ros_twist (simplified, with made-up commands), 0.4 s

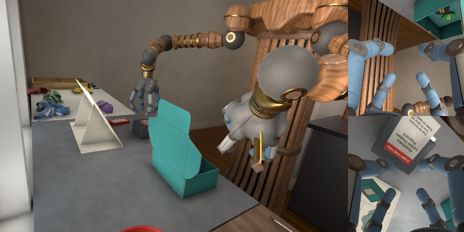R 578 -333 1018, 0 0 -100, 14 99 0, 67, tips 0 -43 179, 44 0 179, 0 44 179, -43 0 178. L 597 297 1124, -53 -51 -68, 83 -16 -53, 68, tips 0 43 179, 44 0 179, 0 -44 179, -44 0 179. Base. Camera 1061 598 1323, -57 -77 -29, -82 56 11

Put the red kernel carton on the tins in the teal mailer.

right_twist: {linear: {x: 0.062, y: -0.268, z: -0.014}, angular: {x: 0.00, y: -0.02, z: -0.74}}
right_gripper: {position: 0.067}
right_thumb: {thumb_x: 0.000, thumb_y: 0.000, thumb_z: 0.000}
right_index: {index_x: 0.000, index_y: 0.000, index_z: 0.000}
right_middle: {middle_x: 0.000, middle_y: 0.000, middle_z: 0.000}
right_ring: {ring_x: 0.000, ring_y: 0.000, ring_z: 0.000}
left_twist: {linear: {x: 0.000, y: -0.001, z: 0.000}, angular: {x: 0.00, y: 0.00, z: 0.00}}
left_gripper: {position: 0.068}
left_thumb: {thumb_x: 0.000, thumb_y: 0.000, thumb_z: 0.000}
left_index: {index_x: 0.000, index_y: 0.000, index_z: 0.000}
left_middle: {middle_x: 0.000, middle_y: 0.000, middle_z: 0.000}
left_ring: {ring_x: 0.000, ring_y: 0.000, ring_z: 0.000}
cmd_vel: {linear: {x: 0.000, y: 0.000}, angular: {z: 0.000}}
